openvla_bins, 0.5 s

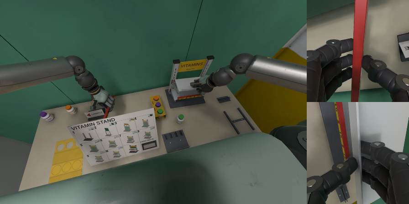R 278 -87 719, -6 8 99, -15 -99 7, 0, tips 0 -8 143, 23 7 146, 0 6 146, -23 6 146. L -276 30 715, 16 59 79, -98 -1 21, 5, tips 0 12 143, 23 -11 146, 0 -11 146, -23 -10 146. Base. Camera 786, 0 -54 -84

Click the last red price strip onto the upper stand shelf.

128 128 128 128 128 128 0 128 128 128 128 128 128 128 128 128 128 128 128 167 118 122 128 168 190 0 128 128 128 128 128 128 128 128 128 128 128 128 128 128 128
